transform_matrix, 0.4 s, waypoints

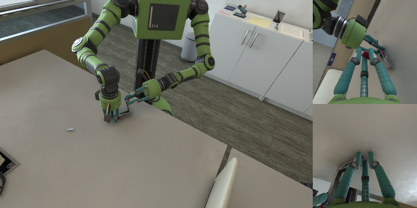R 532 -300 13, 0 2 -100, 37 -93 -2, 21. L 503 -226 95, 35 -93 -12, -83 -25 -49, 21. Camera 1090 -323 647, -68 26 -69, 24 96 13
right matrix: 0.928 0.374 -0.005 0.532 0.374 -0.927 0.022 -0.300 0.004 -0.022 -1.000 0.013; gripper: 0.021
left matrix: -0.427 -0.832 0.354 0.503 -0.278 -0.252 -0.927 -0.226 0.861 -0.494 -0.124 0.095; gripper: 0.021

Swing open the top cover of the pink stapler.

right matrix: 0.928 0.373 -0.006 0.533 0.373 -0.928 0.022 -0.301 0.003 -0.023 -1.000 0.012; gripper: 0.014
left matrix: -0.417 -0.838 0.352 0.497 -0.307 -0.235 -0.922 -0.211 0.856 -0.492 -0.159 0.096; gripper: 0.018
